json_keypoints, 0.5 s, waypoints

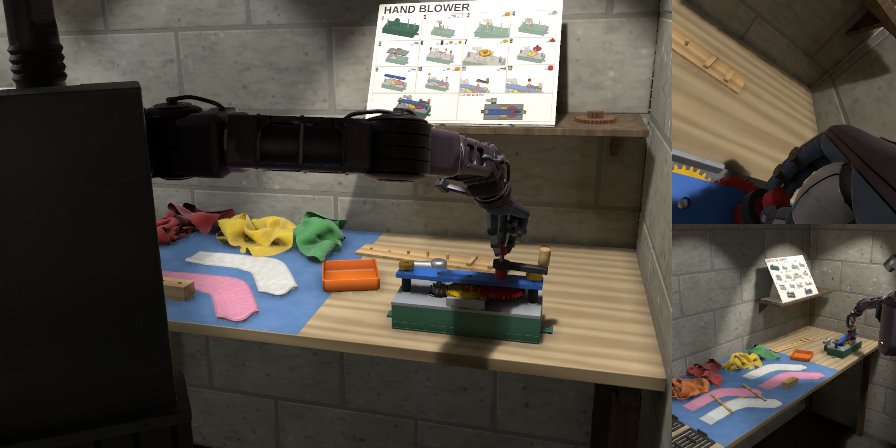R 138 -730 157, -2 -2 -100, 50 -87 0, 10, tips 12 27 104, 20 49 105, 6 51 105, -8 36 47, -18 35 43. Base. Camera -917 -102 579, 92 -27 -29, -30 -95 -4
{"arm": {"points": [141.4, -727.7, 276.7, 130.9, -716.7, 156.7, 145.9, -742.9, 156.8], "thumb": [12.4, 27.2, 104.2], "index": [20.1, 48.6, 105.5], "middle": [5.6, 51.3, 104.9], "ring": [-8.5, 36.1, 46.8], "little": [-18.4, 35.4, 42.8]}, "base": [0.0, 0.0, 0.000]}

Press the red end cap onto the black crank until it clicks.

{"arm": {"points": [141.3, -729.8, 268.6, 133.4, -723.1, 148.6, 143.3, -740.4, 148.7], "thumb": [13.1, 39.2, 100.1], "index": [18.3, 41.5, 102.5], "middle": [4.6, 45.2, 101.9], "ring": [-8.9, 35.5, 47.2], "little": [-18.0, 35.1, 42.8]}, "base": [0.0, 0.1, 0.001]}
